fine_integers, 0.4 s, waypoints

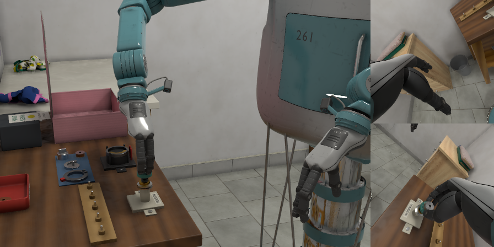R 413 -228 893, -1 -1 -100, 52 86 -1, 20, tips 15 30 124, 23 65 125, 6 64 125. L 280 120 899, 0 0 -100, -100 0 0, 96, tips 15 12 123, 21 -106 124, 4 -106 125. Camera 952 517 1306, -62 -71 -33, -75 66 0
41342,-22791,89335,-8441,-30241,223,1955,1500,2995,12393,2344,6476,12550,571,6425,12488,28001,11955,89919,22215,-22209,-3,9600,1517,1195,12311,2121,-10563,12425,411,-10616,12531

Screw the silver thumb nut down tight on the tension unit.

41140,-22629,89250,-15510,-27316,112,469,1722,3975,12124,2291,6033,12434,568,6060,12367,27993,11955,89953,22217,-22214,-1,9600,1517,1195,12311,2121,-10563,12425,411,-10616,12531
